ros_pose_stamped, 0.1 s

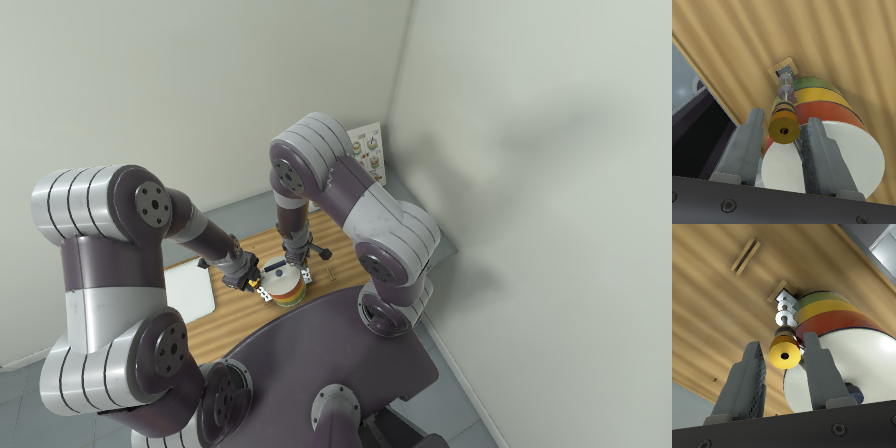R 314 -70 200, 1 0 -100, -74 67 0, 34. L 319 96 200, -2 0 -100, 74 -67 -1, 35. Base. Camera 3 -30 892, 47 -24 -85, -45 -89 0
right_pose: {position: {x: 0.3143, y: -0.0696, z: 0.1997}, orientation: {x: -0.408, y: 0.913, z: -0.001, w: 0.004}}
right_gripper: {position: 0.0344}
left_pose: {position: {x: 0.3186, y: 0.0961, z: 0.1999}, orientation: {x: -0.915, y: -0.404, z: 0.008, w: 0.002}}
left_gripper: {position: 0.0353}
base: {forward: 0.0000, left: 0.0000, turn_left: 0.000}

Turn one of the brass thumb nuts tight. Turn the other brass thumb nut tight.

right_pose: {position: {x: 0.3147, y: -0.0700, z: 0.1993}, orientation: {x: -0.576, y: 0.817, z: 0.000, w: 0.003}}
right_gripper: {position: 0.0394}
left_pose: {position: {x: 0.3197, y: 0.0956, z: 0.1996}, orientation: {x: -0.819, y: -0.574, z: 0.005, w: 0.004}}
left_gripper: {position: 0.0372}
